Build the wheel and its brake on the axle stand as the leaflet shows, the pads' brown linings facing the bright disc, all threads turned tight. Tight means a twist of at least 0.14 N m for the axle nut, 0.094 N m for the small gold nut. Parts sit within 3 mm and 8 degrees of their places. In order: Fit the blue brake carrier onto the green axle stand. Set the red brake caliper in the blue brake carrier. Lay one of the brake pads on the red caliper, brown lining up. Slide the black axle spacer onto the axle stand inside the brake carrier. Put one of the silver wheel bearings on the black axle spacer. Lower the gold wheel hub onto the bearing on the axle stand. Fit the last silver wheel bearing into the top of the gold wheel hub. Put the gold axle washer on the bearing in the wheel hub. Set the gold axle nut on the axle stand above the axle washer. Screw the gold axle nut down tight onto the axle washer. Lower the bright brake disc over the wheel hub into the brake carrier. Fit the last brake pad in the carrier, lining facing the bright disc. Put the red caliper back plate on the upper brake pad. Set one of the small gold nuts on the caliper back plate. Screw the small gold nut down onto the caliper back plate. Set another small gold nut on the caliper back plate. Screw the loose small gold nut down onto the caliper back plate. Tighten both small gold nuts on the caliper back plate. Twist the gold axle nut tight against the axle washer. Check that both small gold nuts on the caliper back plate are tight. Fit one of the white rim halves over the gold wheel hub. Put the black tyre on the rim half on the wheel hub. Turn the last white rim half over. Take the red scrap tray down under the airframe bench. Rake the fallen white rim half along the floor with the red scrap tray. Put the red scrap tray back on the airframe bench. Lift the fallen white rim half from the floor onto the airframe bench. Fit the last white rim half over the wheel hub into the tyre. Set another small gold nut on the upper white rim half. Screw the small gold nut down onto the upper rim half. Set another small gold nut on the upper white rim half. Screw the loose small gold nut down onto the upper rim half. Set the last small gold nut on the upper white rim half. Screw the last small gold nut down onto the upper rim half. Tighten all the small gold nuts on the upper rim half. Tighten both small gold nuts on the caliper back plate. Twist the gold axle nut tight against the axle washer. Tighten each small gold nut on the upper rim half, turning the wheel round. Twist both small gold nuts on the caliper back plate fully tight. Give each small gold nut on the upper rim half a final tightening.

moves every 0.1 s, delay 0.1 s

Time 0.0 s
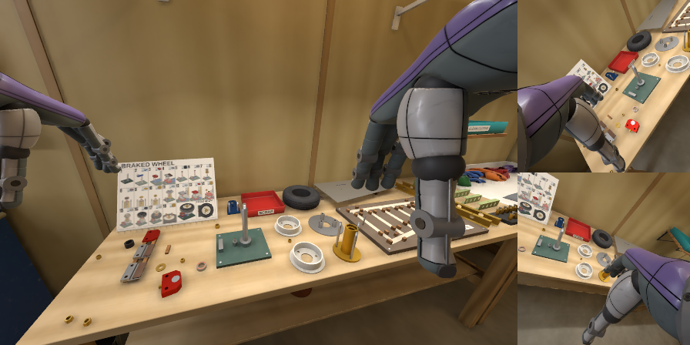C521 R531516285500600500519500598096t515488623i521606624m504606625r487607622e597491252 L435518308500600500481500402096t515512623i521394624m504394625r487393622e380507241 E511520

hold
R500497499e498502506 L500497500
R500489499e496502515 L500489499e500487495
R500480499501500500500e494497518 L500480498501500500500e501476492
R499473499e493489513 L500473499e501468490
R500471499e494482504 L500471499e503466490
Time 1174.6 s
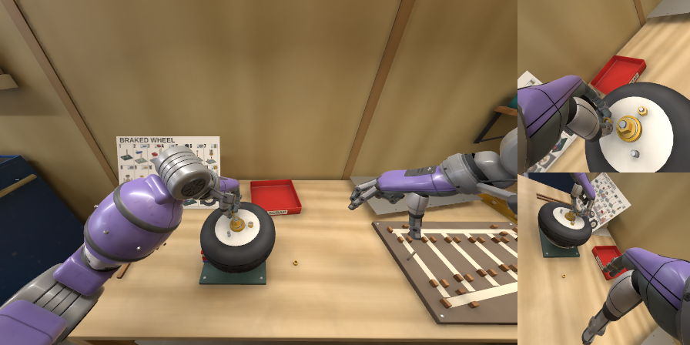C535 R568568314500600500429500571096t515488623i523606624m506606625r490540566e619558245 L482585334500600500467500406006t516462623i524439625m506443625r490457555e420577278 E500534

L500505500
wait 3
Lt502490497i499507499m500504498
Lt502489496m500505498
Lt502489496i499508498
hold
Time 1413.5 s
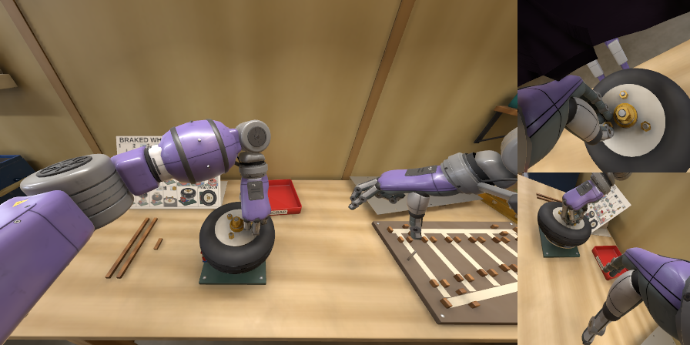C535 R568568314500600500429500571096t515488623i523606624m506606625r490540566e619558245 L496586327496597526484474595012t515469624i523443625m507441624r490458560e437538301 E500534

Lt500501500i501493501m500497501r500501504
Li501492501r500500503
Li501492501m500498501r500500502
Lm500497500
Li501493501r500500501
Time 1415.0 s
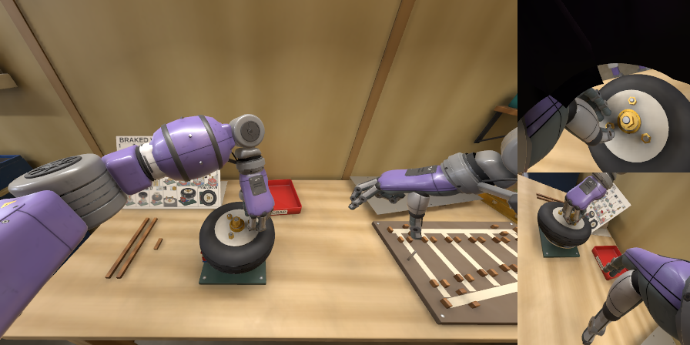C535 R568568314500600500429500571096t515488623i523606624m506606625r490540566e619558245 L496583327488597523456474586020t515471624i524435625m507436626r490460566e434538301 E500534

L501500501500480500500
L500500501500480500500
L500500501500481500500
L501499501500481499500
L501500501500481499500
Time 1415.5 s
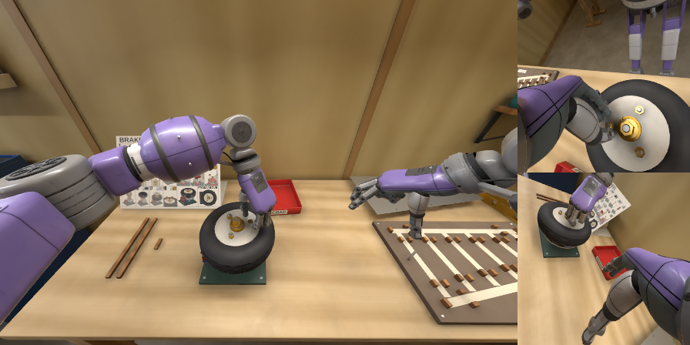C535 R568567314500600500429500571096t515488623i523606624m506606625r490540566e619558245 L496583328481597518429474566020t515471624i524436625m507436626r490460566e430537299 E500534

L500500501500480500500
L500500501500481500500e491496497
L500500501500481500500
L500500501500481500500
L500501501500480500500
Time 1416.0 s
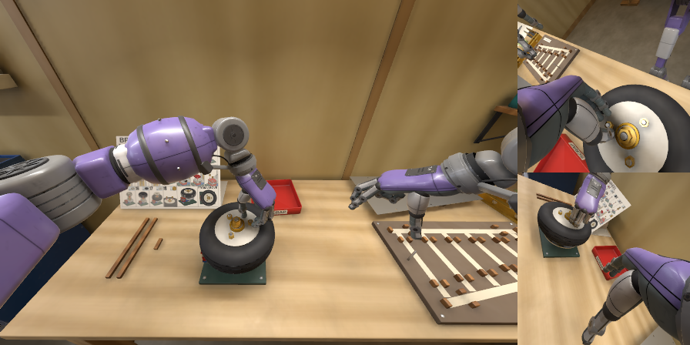C535 R568568314500600500429500571096t515488623i523606624m506606625r490540566e619558245 L496583328476597510411474537020t515471624i524436625m507436626r490460566e425537298 E500534

L500500501500480500500
L500500501500481500500
L500500501500481500500
L500500501500481500500
L501500501500480500500
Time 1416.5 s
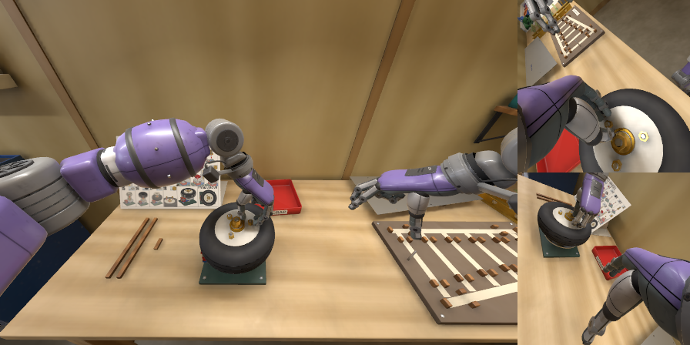C535 R568568314500600500429500571096t515488623i523606624m506606625r490540566e619558245 L496583328474597501404474504020t515471624i524436625m507436626r490460566e422537297 E500534

L500500501500480500500
L500500502501480500500e494495497
L499500501501481500500
L500500501500481500500
L500501501500480500500
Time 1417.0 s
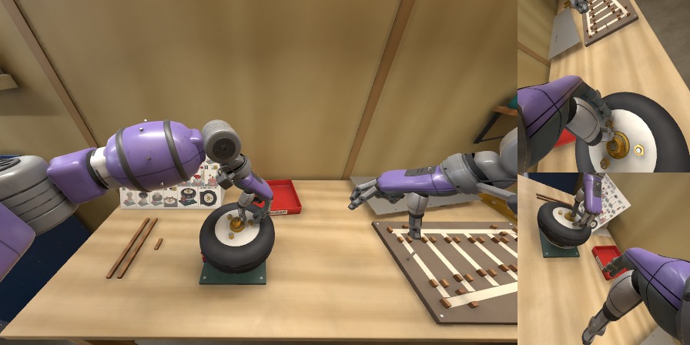C535 R568568314500600500429500571096t515488623i523606624m506606625r490540566e619558245 L496584329475597492408474469020t515471624i524436625m507436626r490460566e419536295 E500534

L500500502500480500500
L499500501500480499500
L499500501500481499500
L499500500500481500500
L500500501500481500500e501495501
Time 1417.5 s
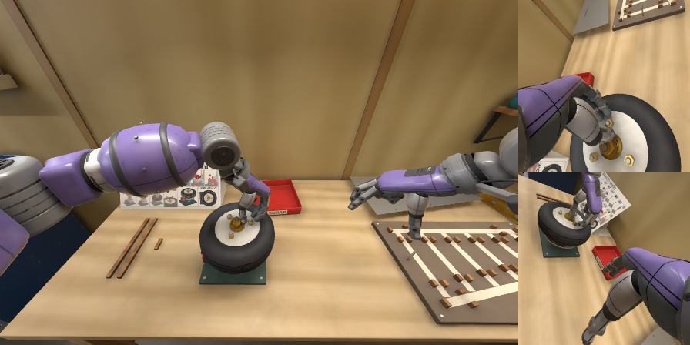C535 R568568314500600500429500571096t515488623i523606624m506606625r490540566e619558245 L496584329480597484425475439020t515471624i524436625m507436626r490460566e418536295 E500534

L500500501500480500500
L500500501500481500500
L500500500500480500500
L500501500500481500500
L499501501500481500500
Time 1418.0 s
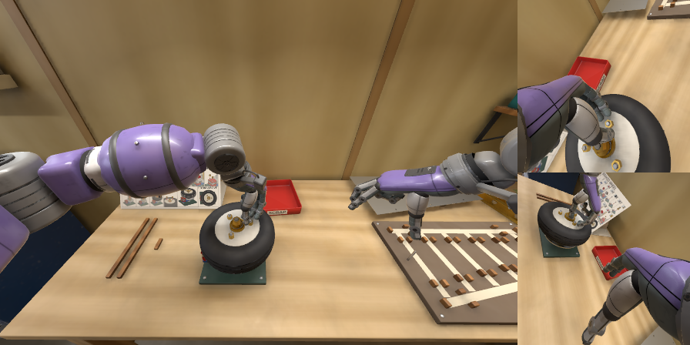C535 R568568314500600500429500571096t515488623i523606624m506606625r490540566e619558245 L496584329487597478451475417020t515471624i524436625m507436626r490460566e418534295 E500534

L499501501500481500500
L499501501500480500500
L500504500500484500500
L500508500e502500501
L500508500500498501500
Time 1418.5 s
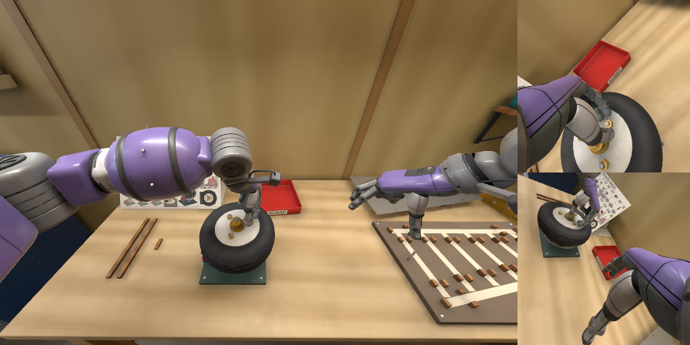C535 R568568314500600500429500571096t515488623i523606624m506606625r490540566e619558245 L496585329495597475479475406020t515471624i524436625m507436626r490460566e420535296 E500534

L499504500
hold
Li499499501
hold
hold
hold
Li500498500
Li501497500
hold
hold
L499502500
Li500497501
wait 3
Lt500495500i500503501m500505500
hold
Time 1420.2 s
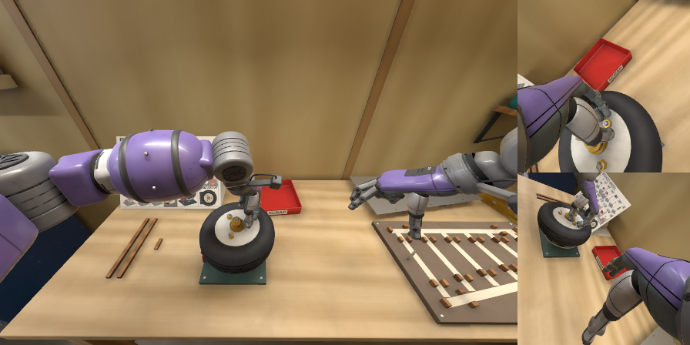C535 R568568314500600500429500571096t515488623i523606624m506606625r490540566e619558245 L496586329494597475479475405019t515471624i523437625m506436625r490460566e421534296 E500534

L498502499t500495500i500504500m500506500
Lt500495500i500506500m500506500
Lt500495500i500501500m500506500
Lt500499500m500504500
Lt500495498i500503499m500502498
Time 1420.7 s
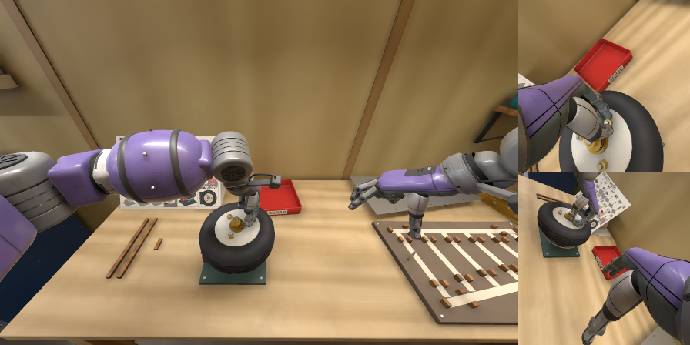C535 R568568314500600500429500571096t515488623i523606624m506606625r490540566e619558245 L496586329494597475480475405006t515464625i524442626m507445626r490460566e420534296 E500534

Lt501489496i499506498m499504497r500500497
Lt501485494i499508497m499506496
Li498508497r500500497
Li498509497r500500497
Lt502488496
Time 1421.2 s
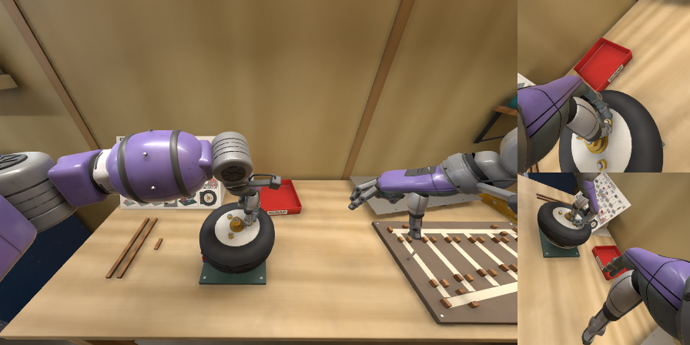C535 R568568314500600500429500571096t515488623i523606624m506606625r490540566e619558245 L496586329494597475480475405003t515462624i524443625m506446625r490460563e420534296 E500534

Lr500500497
hold
Lt502487496m500505498r500499497
L500501499499501500500
L500501498500504500500
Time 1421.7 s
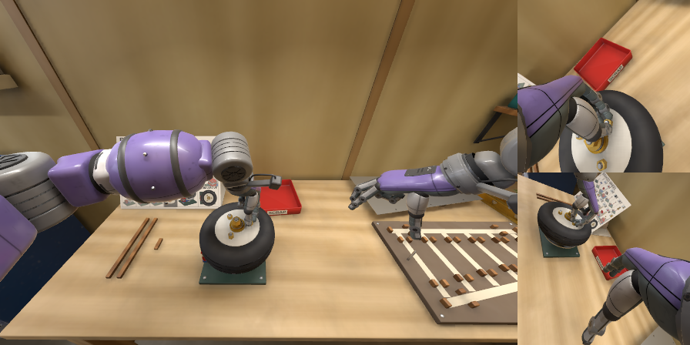C535 R568568314500600500429500571096t515488623i523606624m506606625r490540566e619558245 L496586329494597475480475405003t515462624i524443625m506446625r490459559e420534296 E500534

L501501497500508500500r500499498
L501501496500511500500
L501501495499512500500
L501502495499510500500
L501502495499507499500
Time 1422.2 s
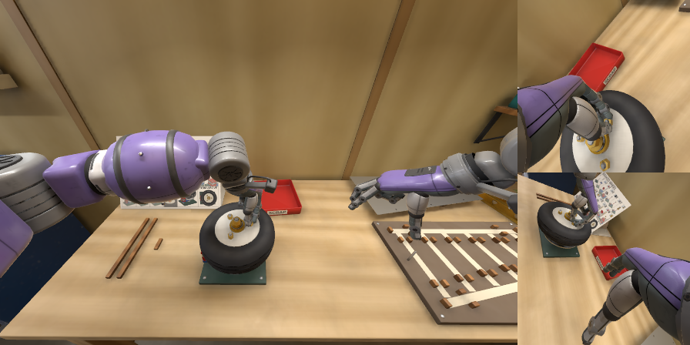C535 R568568314500600500429500571096t515488623i523606624m506606625r490540566e619558245 L496586328491597477467475409002t515461624i524443626m506446625r490458556e419535295 E500534

hold
hold
hold
L501502498499507500500t502485494m500508496r500499500
L502502498499515500500t503476489i497514494m499512493
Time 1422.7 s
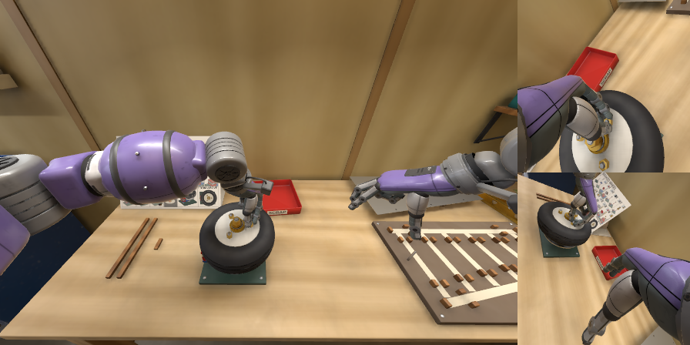C535 R568568314500600500429500571096t515488623i523606624m506606625r490540566e619558245 L496586328490597477462475411002t515461624i524443626m506446625r490458556e418535295 E500534

L502502498500527500500t504472486i496516493m499514492
L502502498500537500500i496516493m500514492
L501502499500545500500i496517493m502506498e498501499
L501501501500544500500i498511495m502503499
L502502501500530500500t503483491m500501500
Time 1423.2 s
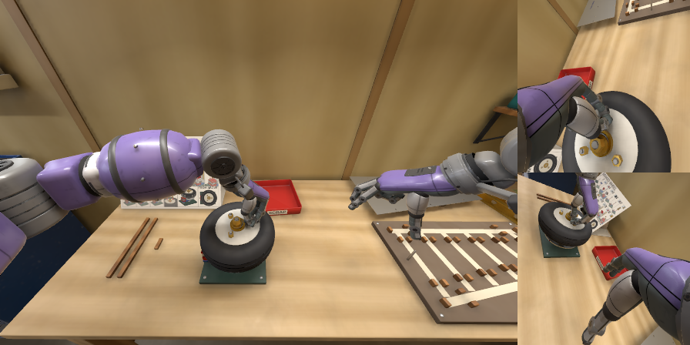C535 R568568314500600500429500571096t515488623i523606624m506606625r490540566e620558245 L496586327479597485423474441000t516450620i523451623m505458618r490457556e417536295 E500534

Li497509496m500501500
hold
hold
hold
L501501501500492500500
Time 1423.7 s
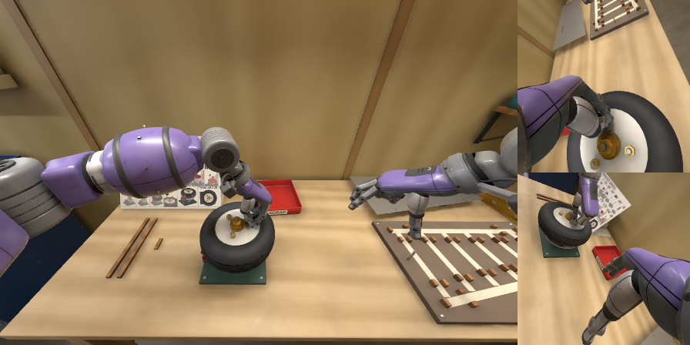C535 R568568314500600500429500571096t515488623i523606624m506606625r490540566e620558245 L496586327476597491411474463000t516449619i524449624m505460618r490457556e418536295 E500534

L500501501500485500500
L500501501500487500500
hold
Lt502490495i497507497m500497502r499499498
Lt500499499i498502500m500493505
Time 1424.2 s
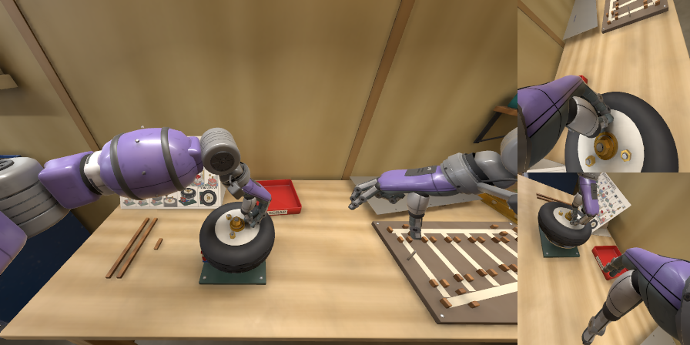C535 R568568314500600500429500571096t515488623i523606624m506606625r490540566e619558245 L496586327478597487417474450000t516449619i524449624m505459618r490457556e417536295 E500534

Lt499503500i499500500m500491506
Lt499508502i501498501m499488507r500501502
Lt498516503i502492501m499482507r500501506
Lt498521504i502488502m499480508r501502508
Lm499479508
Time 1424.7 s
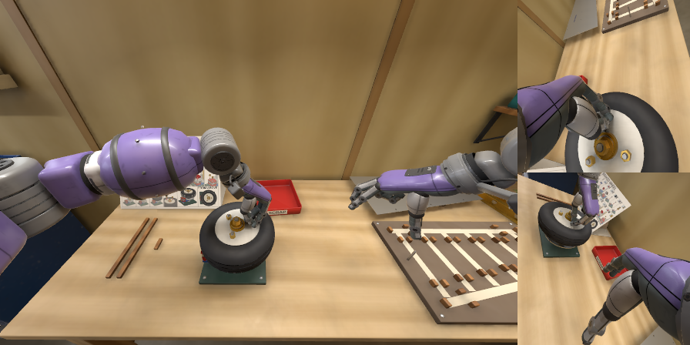C535 R568568314500600500429500571096t515488623i523606624m506606625r490540566e619558245 L496586327478597487417474450000t517453620i525444626m505458618r489457557e417536295 E500534

Li499495500m500476508r500501505
Lm501473509r500501504
Lm502471509r500501503
Lt500500501i499500500m502469510
Lt501500501m504467510
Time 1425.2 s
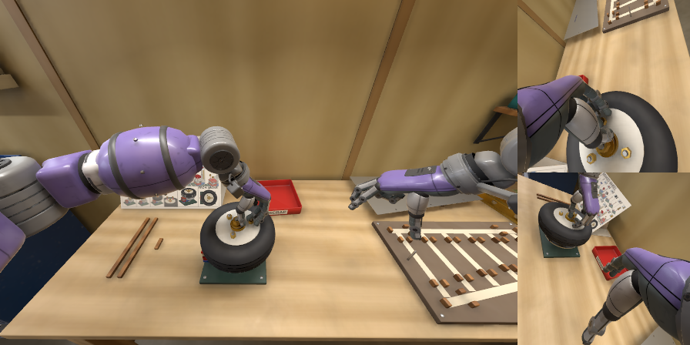C535 R568568314500600500429500571096t515488623i523606624m506606625r490540566e620558245 L496586327478597487418474449014t514471623i525435626m505450619r490459565e417535295 E500534

Lm504465510
Li500501499m505462510
Lt500499500m505460510
L505505501m505458510
L505500502499498499500m505457510
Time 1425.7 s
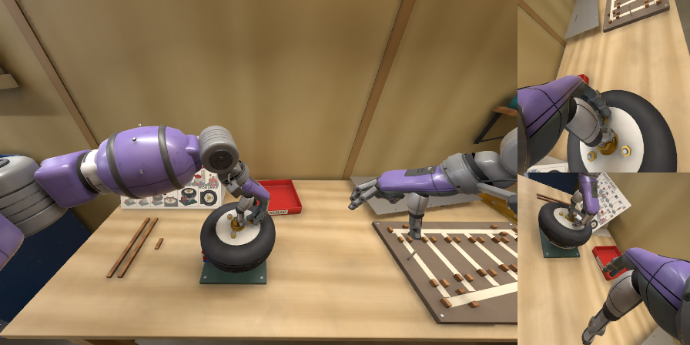C535 R568568314500600500429500571096t515488623i523606624m506606625r490540566e620558245 L495585327477597488418474449014t515471624i524436625m506448619r490460566e417535295 E500534

L506495503499494499500m505456510
L507495504499489499500m504457509
L504502504499484501500m501473504
L500500504500481500500m497514498
L500500504500480500500m497518497e503495502
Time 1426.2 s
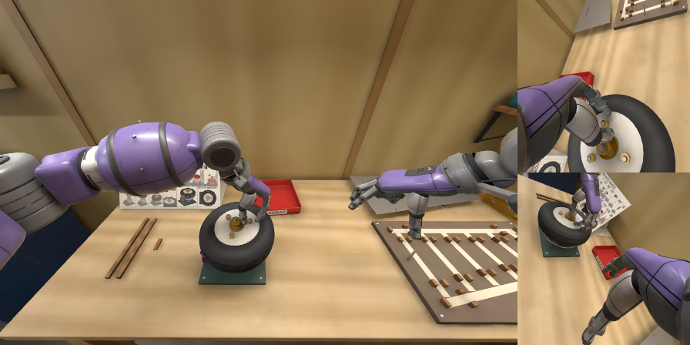C535 R568568314500600500429500571096t515488623i523606624m506606625r490540566e619558245 L496583328480597483427474437031t515470624i524436625m510413629r490460566e417534295 E500534

L501500504500480500500m497520497e504494502
L501499504500480500500m498512497
L501500503500480500500
L500502503500481500500m500503499
L501502503500481500500
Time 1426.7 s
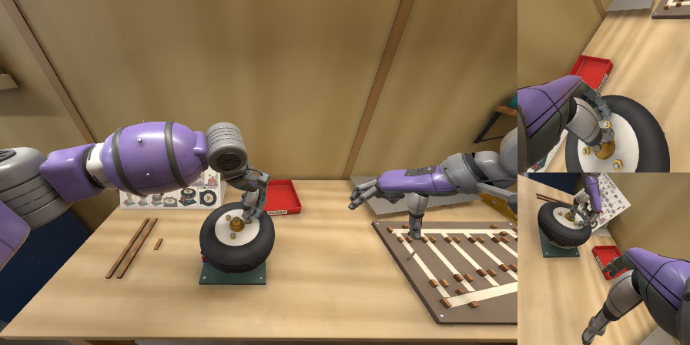C535 R568568314500600500429500571096t515488623i523606624m506606625r490540566e619558245 L497583330488597477454474415020t515470624i524436625m506435625r490460566e419533296 E500534

L500503503500483500500
L500507501500489500500
L500509500
L500507500
hold
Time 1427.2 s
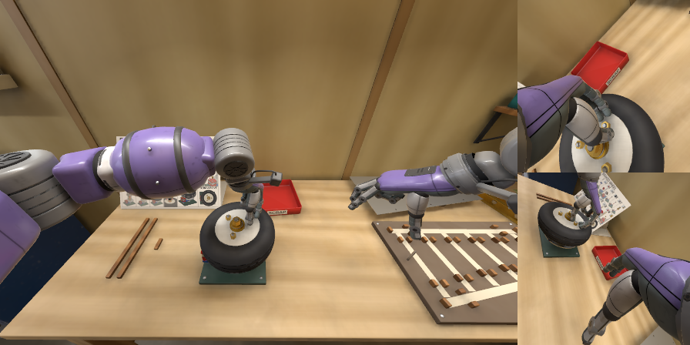C535 R568568314500600500429500571096t515488623i523606624m506606625r490540566e619558245 L497586330494597475475474407019t515470624i524436625m506436625r490460566e422534297 E500534

L500502500
Li499499501
L499501499500499501500
L497502499500497501500i500498501
L494502499500495500500
L495502499500496500500
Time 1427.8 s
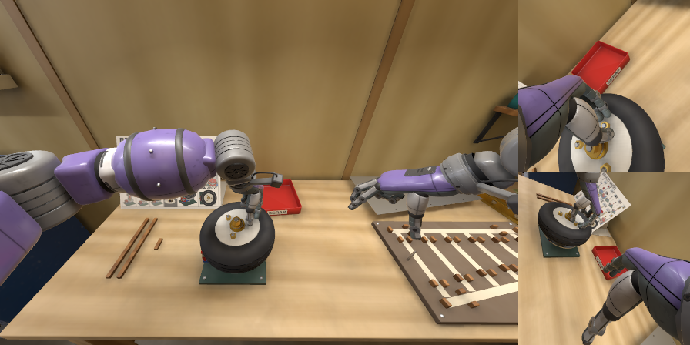C535 R568568314500600500429500571096t515488623i523606624m506606625r490540566e619558245 L497586331494597475477475406018t515470624i523438625m506436625r490460566e422534297 E500534

L497502500i500497501
Li500496501
hold
Lt500498500i500501500m500502500
Lt500496500i501504500m500504500
Lm500504500
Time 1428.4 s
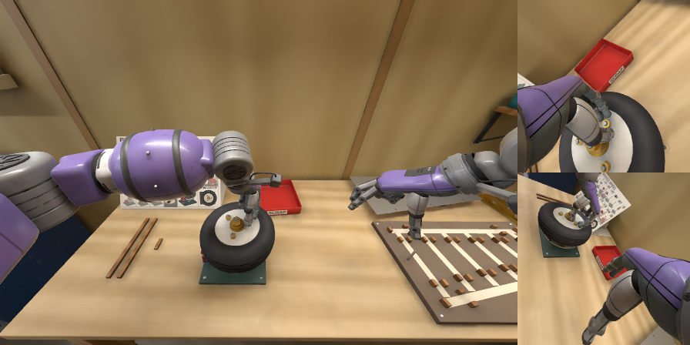C535 R568568314500600500429500571096t515488623i523606624m506606625r490540566e619558245 L496586331495597476480475405018t515470624i523438625m506437625r490460566e421535296 E500534

Lt500496500i500504500m500504500
Lt500496500i500504500m500504500
Li500502500m500505500
Lt500499500i499500500m500501500
Lt501493498i499503499m500503498r500500499
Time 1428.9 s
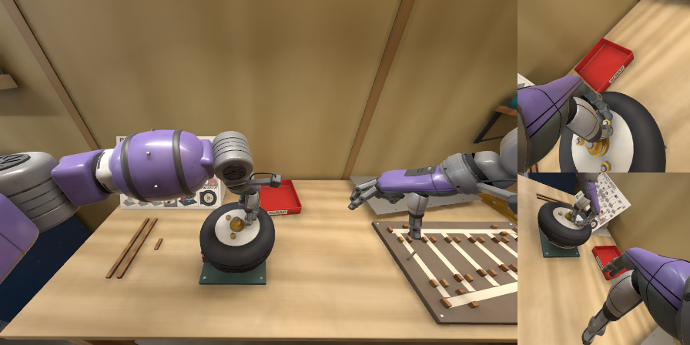C535 R568568314500600500429500571096t515488623i523606624m506606625r490540566e619558245 L496587331495597475480475405006t515464624i524444625m506443625r490460566e421535296 E500534

Lt501490497i499504499m500504498r500500497
Lt501491497
Lm500505498r500500497
Lt501490497i499505498m500506497r500500497
Lt501489496i498507497
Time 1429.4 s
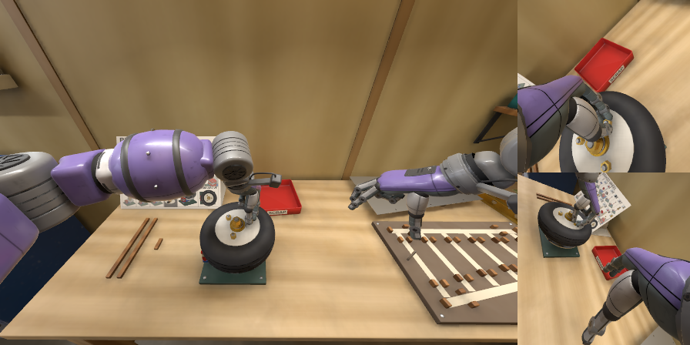C535 R568568314500600500429500571096t515488623i523606624m506606625r490540566e619558245 L496587331495597475480475405004t515463624i524444625m506443625r490460563e421535296 E500534

Lt501488496m499507496r500500497
L500501498500504500500
L500501496500510500500m500507497r500499497
L501501494499516500500e494498498
L501501492499520500500e493498497
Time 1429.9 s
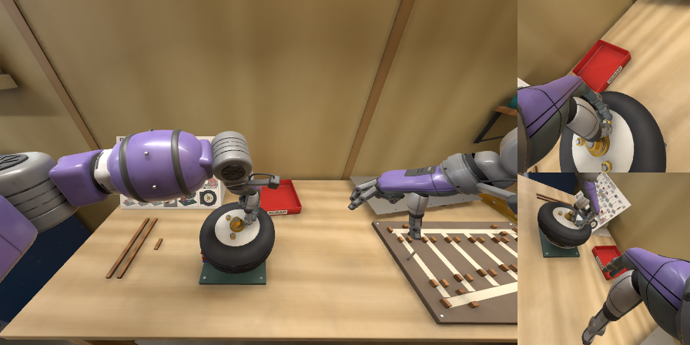C535 R568568314500600500429500571096t515488623i523606624m506606625r490540566e619558245 L496587330493597476474475407004t515462624i523444625m506443625r490459558e420535296 E500534

L502501492500518500500i499507498r500499499
L501501494500514500500
Lt501490497i499506498m500506497r500499499
Lt501489496r500499499
Lt502488496
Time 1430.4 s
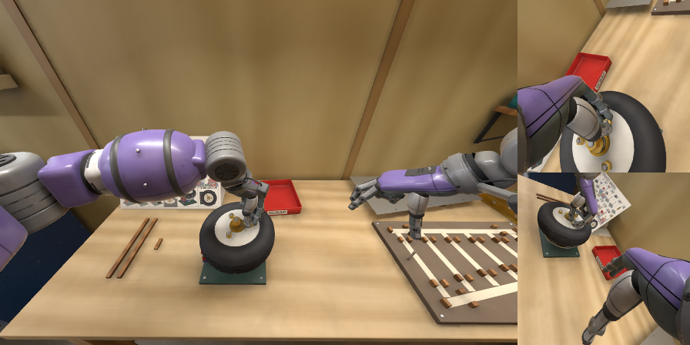C535 R568568314500600500429500571096t515488623i523606624m506606625r490540566e619558245 L496586327487597478451475416004t515462624i524444625m506443625r490458556e418534295 E500534

hold
L500501499500502500500t502485494i498508497m499508496
L500501500500507500500t503476489i497513494m499513493r500500501
L501501500499514500500t504472486i496515493m499515492
L501501500499526500500
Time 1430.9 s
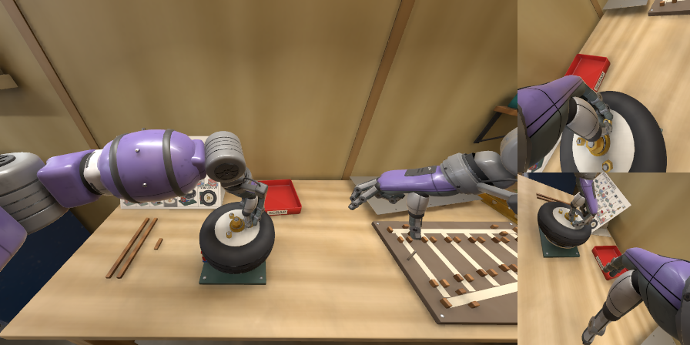C535 R568568314500600500429500571096t515488623i523606624m506606625r490540566e619558245 L496586327486597479448475419002t516461623i525445625m506443625r490457556e418534295 E500534

L501501499500537500500t503473487r500500499
L501501499500544500500i496516493
L501501499499543500500m500509495e504502502
L501501499499528500500i496519492m500502500
L501501500500512500500t499474486i496520491m500500501
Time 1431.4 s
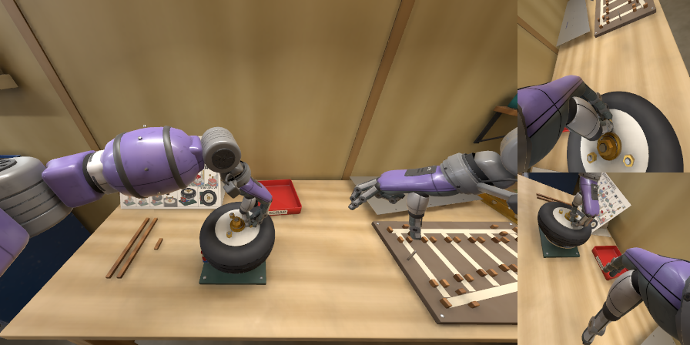C535 R568568314500600500429500571096t515488623i523606624m506606625r490540566e619558245 L496586328476597491410474464000t519459623i524443626m505453621r490457556e418536295 E500534

hold
Lt497475487i498522490
Li500520492
L500503501500499500500t496478489m501499500
L498504501500491500500t500479489m500504497
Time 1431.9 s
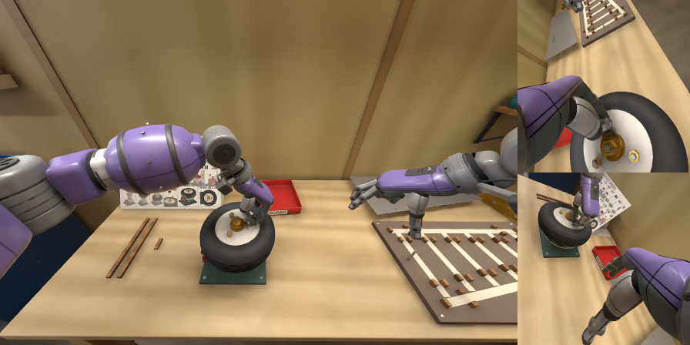C535 R568568314500600500429500571096t515488623i523606624m506606625r490540566e619558245 L497586328475597494407474474000t519454621i518443625m505454621r490457555e419535295 E500534

L498505502500485500500
L499505502500488501500
L499505501499494501500
hold
hold
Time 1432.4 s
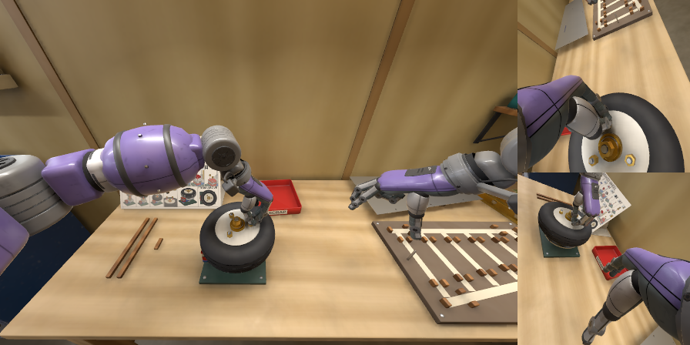C535 R568568314500600500429500571096t515488623i523606624m506606625r490540566e619558245 L497586328477597490412475461000t519454621i521445625m505455620r490457555e418535295 E500534

Lt501480490m500501500
hold
Lt497511504i502504500m501493506r500503511
Lt497515504i502495500m501483506
Lt497518504i502492500m501478506
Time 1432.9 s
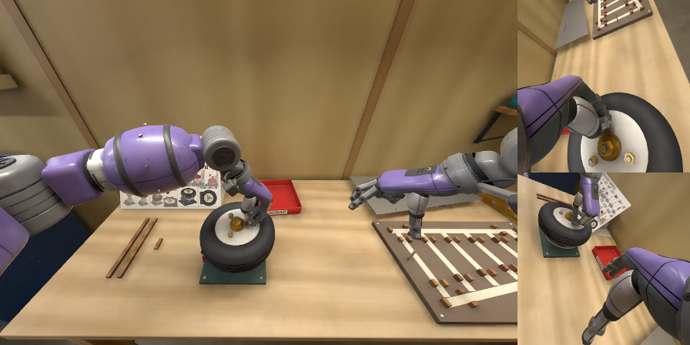C535 R568568314500600500429500571096t515488623i523606624m506606625r490540566e619558245 L497586328477597489412474460000t518453621i522444626m505457619r490458558e418535295 E500534

Lt497514502m501474507r500500502
L499504501500500500500t499506500i500495500m501472509
Lm501473509
Lm501479507
L501504500m501479507
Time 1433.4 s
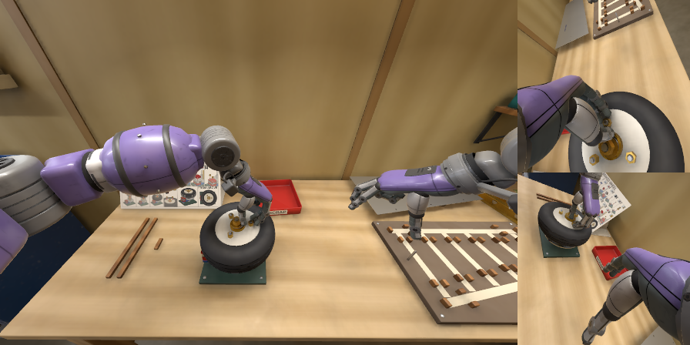C535 R568568314500600500429500571096t515488623i523606624m506606625r490540566e619558245 L496586328477597490412475460016t515470624i524436625m506442621r490460566e418535295 E500534

Lm501479508
Lm501478508
Lm501478508
Lm500490504
Lm500494503
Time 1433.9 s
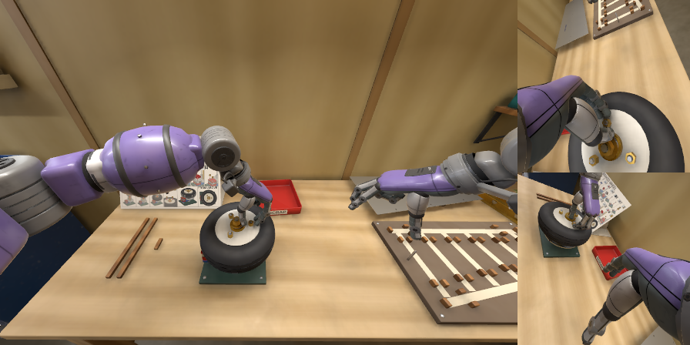C535 R568568314500600500429500571096t515488623i523606624m506606625r490540566e619558245 L496586328477597490412475460022t515470624i523436625m506431626r490460566e418535295 E500534

L500503501499492500500m500495503
L499501503499474500500m501496502
L497501505499458501500m501496502e500493500
L497503504500450501500m500498502e503493502
L498505502500457500500m500499501e505497503
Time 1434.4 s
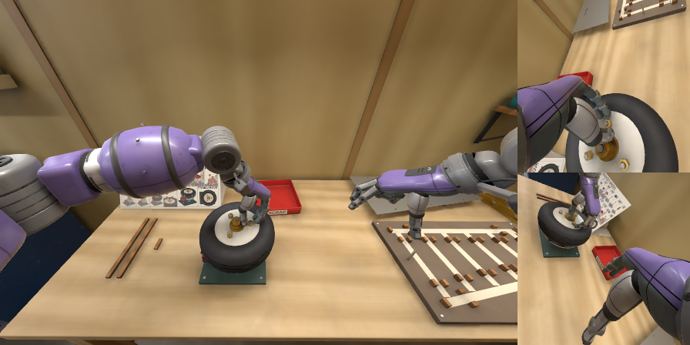C535 R568568314500600500429500571096t515488623i523606624m506606625r490540566e619558245 L496586328481597482429474434022t515471624i523436625m507431627r490460566e417534295 E500534

L499505501500474500500m500500501
Lm500499501
Lm499499501
hold
L498503499m499499501
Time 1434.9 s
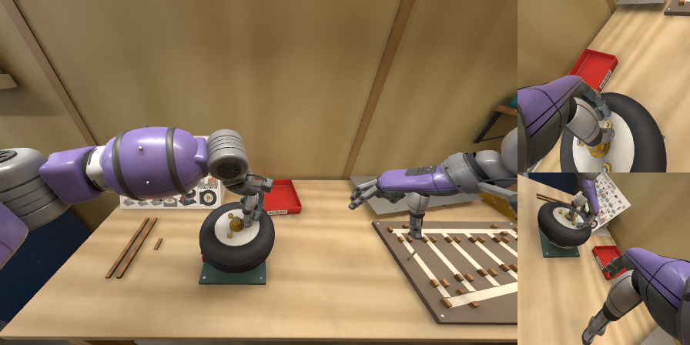C535 R568568314500600500429500571096t515488623i523606624m506606625r490540566e619558245 L496586329490597477459475412021t515471624i523436625m507434626r490460566e419533296 E500534

L498503498499501500500
L497503498499502500500m500499501
hold
hold
hold
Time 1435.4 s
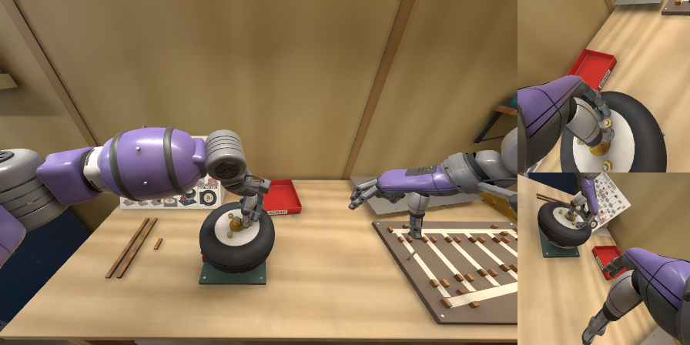C535 R568568314500600500429500571096t515488623i523606624m506606625r490540566e619558245 L496586328489597477458475413020t515471624i523436625m506436626r490460566e418533295 E500534

Lt500497500i500504500m501505500
Lt500496500m500506499
Li500504500m500506499
Lt500497500m500506499
Lt500497500i500498500m500505500
Lt500497500m500504500
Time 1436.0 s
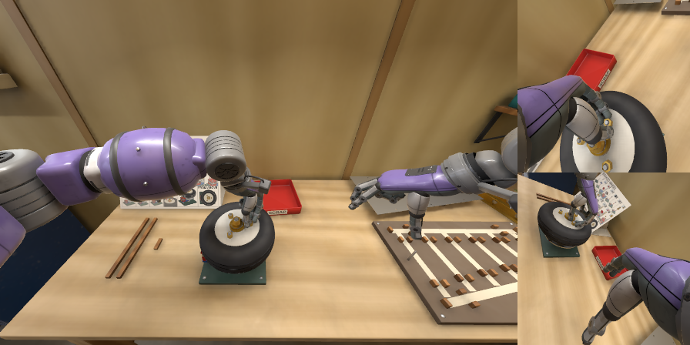C535 R568568314500600500429500571096t515488623i523606624m506606625r490540566e619558245 L496586328489597477458475413010t515467624i523441625m506443625r490460566e418533295 E500534

Lt500496500m500499500
hold
Lt500498499i500500501m500503499
Lt500493497i500503499m500506498r500500497
Lt501488496i499506499m499509497
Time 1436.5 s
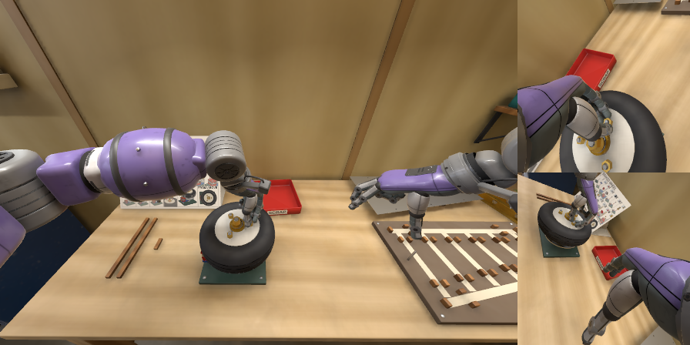C535 R568568314500600500429500571096t515488623i523606624m506606625r490540566e619558245 L496586328489597477458474413005t515462624i523440625m506445625r490460566e418533295 E500534

Lt501490497i499504499r500500497
Lt501493498i500502500m500505498r500500497
Lt502491497i500502499m500506497r500500497
Lt502492497r500500497
Lt501494498m500501500r500499497
